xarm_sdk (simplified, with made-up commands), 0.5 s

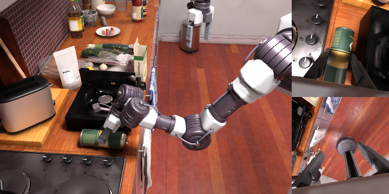R 495 37 1183, 0 0 -100, 0 -100 0, 104. L 504 546 938, 38 34 -86, 67 -74 0, 59. Camera -226 951 1702, 62 -53 -58, -65 -76 0
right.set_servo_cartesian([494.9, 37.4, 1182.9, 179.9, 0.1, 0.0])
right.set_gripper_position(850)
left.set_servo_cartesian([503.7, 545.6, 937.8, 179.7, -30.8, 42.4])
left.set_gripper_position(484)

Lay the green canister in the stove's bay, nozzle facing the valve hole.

right.set_servo_cartesian([495.0, 36.4, 1182.8, 179.9, 0.1, 0.0])
left.set_servo_cartesian([503.3, 544.6, 988.2, 179.8, -31.0, 42.5])
left.set_gripper_position(329)
